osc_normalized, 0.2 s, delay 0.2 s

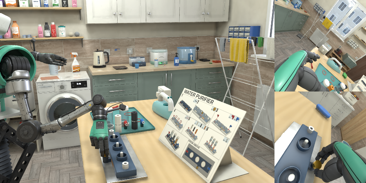R 139 -625 57, 2 -1 -100, -77 -64 -1, 19, tips 12 27 124, 24 62 126, 6 60 125, -10 43 56, -22 42 51. L 494 96 366, 1 -96 -27, -100 -4 8, 96, tips 15 12 123, 21 -106 124, 4 -106 125, -13 -107 122, -28 -104 102. Base. Camera -580 -1316 570, 79 56 -24, 58 -82 -2

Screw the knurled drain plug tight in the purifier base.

[-0.001, 0.004, -0.004, 0.000, 0.000, 0.000, 0.49, -0.001, -0.016, 0.002, 0.001, 0.015, -0.005, 0.000, 0.020, 0.002, 0.000, 0.000, 0.000, 0.000, 0.000, 0.000, 0.000, 0.000, 0.000, 0.000, 0.000, 0.000, -1.00, 0.000, 0.000, 0.000, 0.000, 0.000, 0.000, 0.000, 0.000, 0.000, 0.000, 0.000, 0.000, 0.000, 0.000, 0.000, 0.000, 0.000, 0.000]
